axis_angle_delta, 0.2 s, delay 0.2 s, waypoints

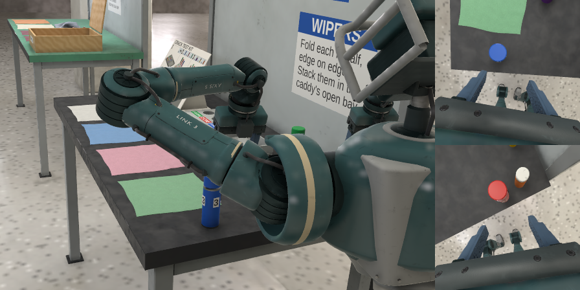R 411 -176 1059, 27 -5 -96, -11 -99 2, 75. L 402 182 1075, 28 1 -96, 0 -100 -1, 75. Base. Camera -630 560 1500, 89 -29 -35, -29 -96 5

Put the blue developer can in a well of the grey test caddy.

right position: 3.2 0.7 -3.5; rotation: -0.10 -0.93 -0.37 15.2
left position: 1.1 2.7 -5.2; rotation: 0.00 -1.00 0.00 13.7
